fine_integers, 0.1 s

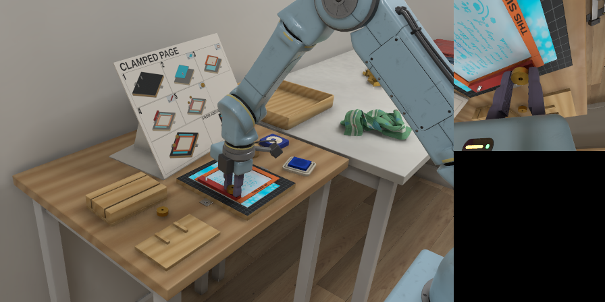R 564 1 841, 1 0 -100, -97 22 -1, 23. Camera 44 682 1383, 56 -69 -46, -76 -65 5
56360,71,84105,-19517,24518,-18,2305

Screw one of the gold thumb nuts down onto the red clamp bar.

56496,655,84006,-12539,28778,60,0
